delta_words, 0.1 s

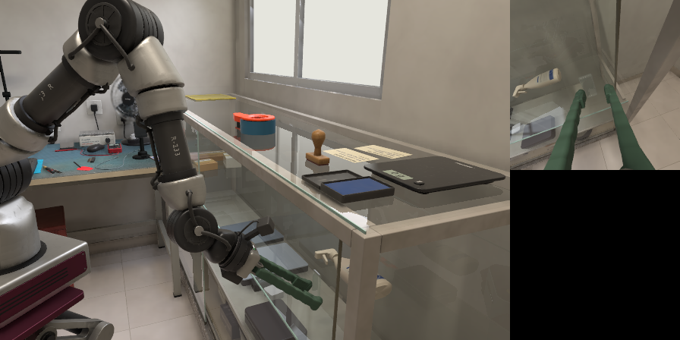R 100 428 619, 79 59 16, 20 0 -98, 38. Camera 902, 0 29 96, 100 0 0

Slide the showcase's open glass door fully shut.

R right 20 up 3 near 39 cw 2 tipright 1 close 3
